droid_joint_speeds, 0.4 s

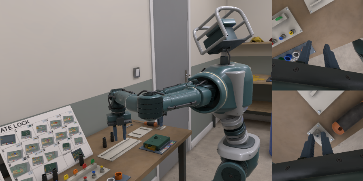R joints 71 32 -86 92 73 -84 -1, 479 -129 30, 1 1 -100, 87 -50 1, 17. L joints 102 78 -104 110 92 -86 -8, 399 387 147, 1 -1 -100, -64 -77 0, 30. Torso joints 439. Base. Camera -288 1181 595, 58 -79 -21, -81 -58 -5

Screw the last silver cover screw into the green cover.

[-0.01, 0.00, -0.01, -0.01, -0.01, 0.01, -0.01, 0.84, 0.00, 0.00, 0.00, 0.00, 0.00, 0.00, 0.00, 0.72, 0.000, 0.000, 0.000, 0.000]
